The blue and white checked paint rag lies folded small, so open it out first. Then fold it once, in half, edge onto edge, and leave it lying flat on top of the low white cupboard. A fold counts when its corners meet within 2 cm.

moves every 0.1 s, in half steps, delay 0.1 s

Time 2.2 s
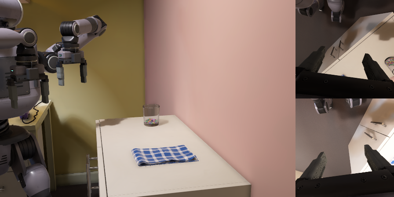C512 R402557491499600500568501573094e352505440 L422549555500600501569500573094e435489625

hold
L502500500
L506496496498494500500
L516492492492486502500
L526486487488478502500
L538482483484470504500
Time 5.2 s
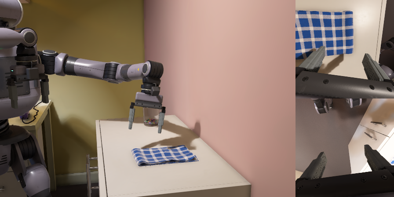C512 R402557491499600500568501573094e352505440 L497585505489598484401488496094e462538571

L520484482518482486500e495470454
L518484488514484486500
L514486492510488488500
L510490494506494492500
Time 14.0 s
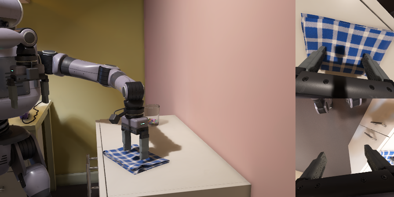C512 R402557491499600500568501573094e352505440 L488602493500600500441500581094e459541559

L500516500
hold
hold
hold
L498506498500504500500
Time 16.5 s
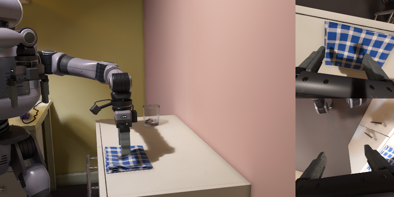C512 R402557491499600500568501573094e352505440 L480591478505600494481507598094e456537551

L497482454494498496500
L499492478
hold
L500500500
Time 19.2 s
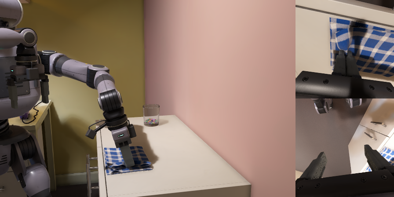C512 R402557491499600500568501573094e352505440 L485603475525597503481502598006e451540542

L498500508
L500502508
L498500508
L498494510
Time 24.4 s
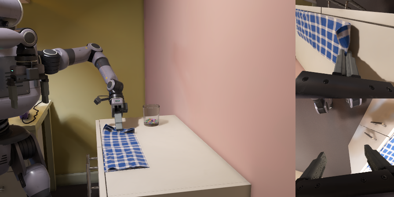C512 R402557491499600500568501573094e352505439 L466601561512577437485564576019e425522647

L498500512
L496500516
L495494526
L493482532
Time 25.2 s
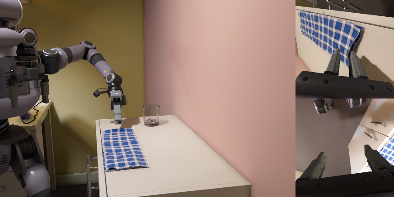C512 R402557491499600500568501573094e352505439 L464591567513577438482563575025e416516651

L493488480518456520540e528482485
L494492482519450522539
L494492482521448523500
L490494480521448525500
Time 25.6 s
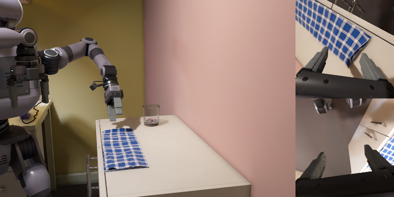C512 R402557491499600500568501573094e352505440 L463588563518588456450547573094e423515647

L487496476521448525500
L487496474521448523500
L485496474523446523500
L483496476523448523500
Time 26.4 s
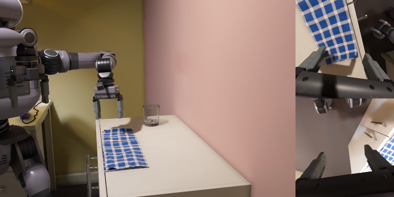C512 R402557491499600500568501573094e352505440 L457586553504600496403505524094e449533626

L496498494506486506500
hold
hold
hold
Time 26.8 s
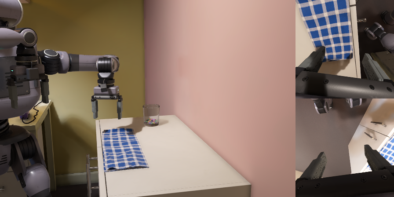C512 R402557491499600500568501573094e352505439 L456585552500600500401500515094e451534624

hold
hold
L500500502
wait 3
L496512510500488502460
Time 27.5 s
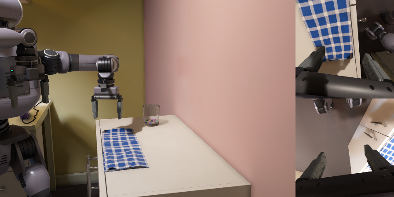C512 R402557491499600500568501573094e352505439 L456585552500600500401500515094e450534624

L491526522500476502460
L487538530498464502460
L485544534498458502500
L489540528500464502460
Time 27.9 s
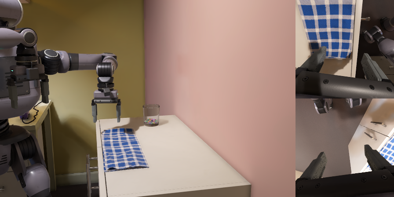C512 R402557491499600500568501573094e352505439 L454593558499600499400499491058e446531630

L490530516500478502487
L494526508
L496526506500498500500
L500528504
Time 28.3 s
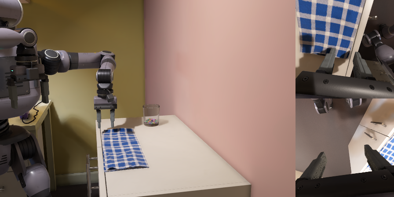C512 R402557491499600500568501573094e352505439 L452599561498600499402498481045e445531632

L500526502
L500526500
L500524500
L500514500
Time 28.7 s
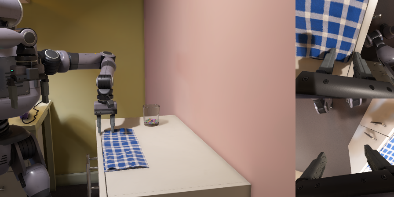C512 R402557491499600500568501573094e352505439 L452605561498600499402498481045e445532631

hold
hold
L504502500500500502490
L506502502500500502479
L508502502
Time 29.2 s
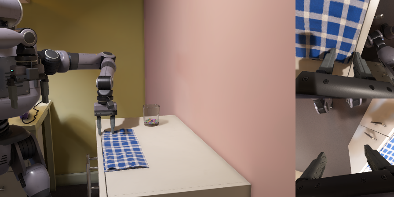C512 R402557491499600500568500573094e352505439 L453604561498600500402498481044e445532631

L508502502500500500468
L510502502
L508502502500500500492
L508502502500500500493
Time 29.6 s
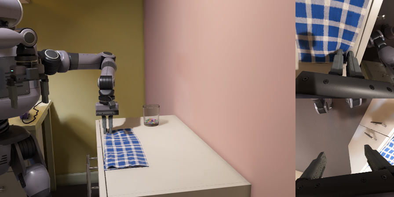C512 R402557491499600500568500573094e352505439 L454604561498600499402498481011e445532631

L510504504500500502495
L510506504500500502495
L510506504
L510508504
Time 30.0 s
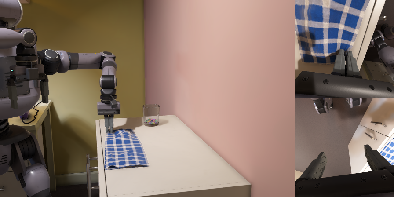C512 R402557491500600500568500573094e352505439 L456604561498600499402498481007e445532631

L508508506
L508504504
L512498502
L520482495500500500490
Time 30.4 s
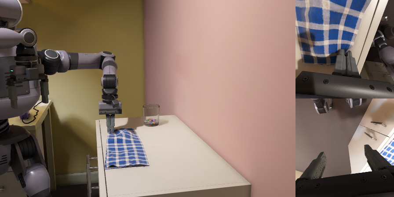C512 R402557491499600500568500573094e352505439 L457603562498600499402498481004e445532631

L524470491
L518474494
L506488498
hold
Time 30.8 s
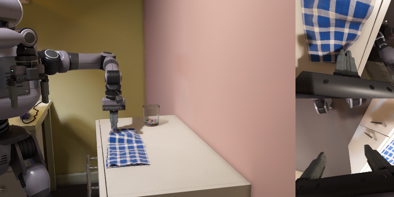C512 R402557491499600500568501573094e352505440 L461598560498600499402498481003e446532630

hold
hold
hold
L488508502502498498500
L478516503502498496500
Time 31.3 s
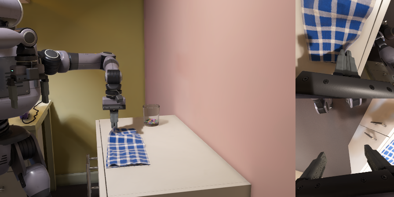C512 R402557491499600500568501573094e352505440 L460599560498600499402498480003e446532630

L474518503502500496500
L478518503502500498540
L482516502500500500540
L486514502500500500540
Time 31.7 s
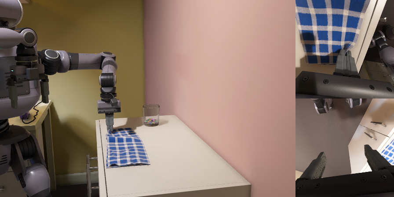C512 R402557491499600500568501573094e352505439 L456602561500600501402500480003e446532631

L490510502500500500540
L492506500500500500525
L494502498
L494500498
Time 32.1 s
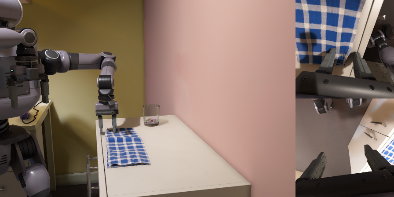C512 R402557491499600500568501573094e352505439 L454604561500600500402500480045e445532631

L494496498
L494490496
L498472490
L502456484
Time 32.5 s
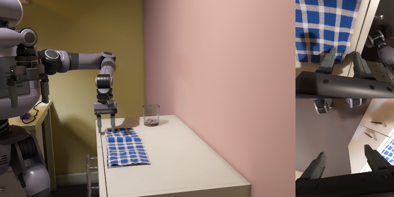C512 R402557491499600500568501573094e352505439 L453602560500600500402500480045e446532631

L503452478
L505462478
L506480486
L502494494
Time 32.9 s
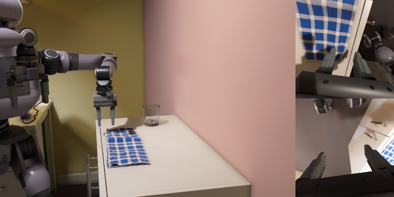C512 R402557491499600500568501573094e352505439 L454593556500600500402500480045e447533628

hold
L500500500
L502500498500500500525
L510502482
L517502462e525516463
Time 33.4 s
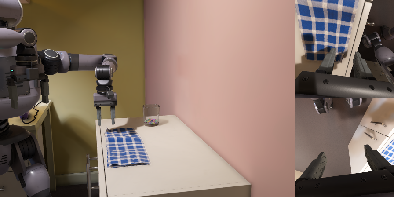C512 R402557491499600500568501573094e352505439 L454593554500600500402500480045e449535626

L528504439e535530443
L540502421e540536421
L544504409
L546504403
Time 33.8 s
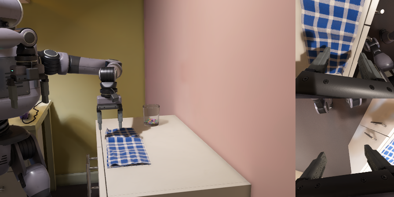C512 R402557491499600500568501573094e352505440 L462594539500600501402500480070e457542610

L548506401
L548504403498500500500
L548504403
L546504405
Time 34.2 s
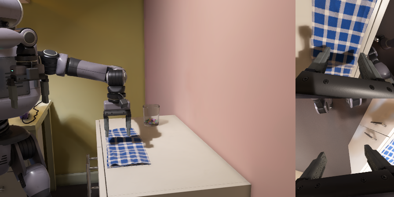C512 R402557491499600500568501573094e352505440 L472595518499600500402499480070e461546588

L540508417
L532510435
L523516455
L515522474
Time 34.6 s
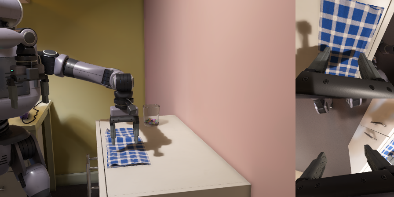C512 R402557491499600500568501573094e352505440 L479597503499600500402499480070e461547572

L508526490
L504530496
L500530498
L500528500
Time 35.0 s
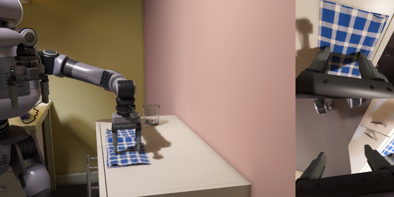C512 R402557491499600500568501573094e352505440 L480602501500600500402500480070e460548571

L500516500
hold
hold
hold
L500504488
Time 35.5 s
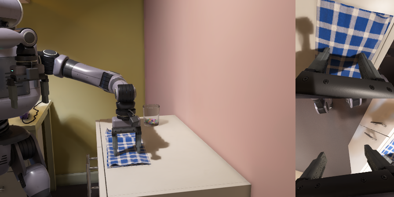C512 R402557491499600500568501573094e352505440 L480605501500600500402500480070e460550571

L501504476
L503504466
L503506464
L503506466
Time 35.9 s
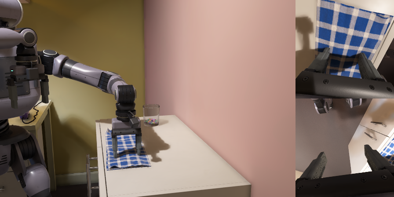C512 R402557491499600500568501573094e352505440 L480605495500600500402500480070e458549564

L503504470
L502504482
hold
hold
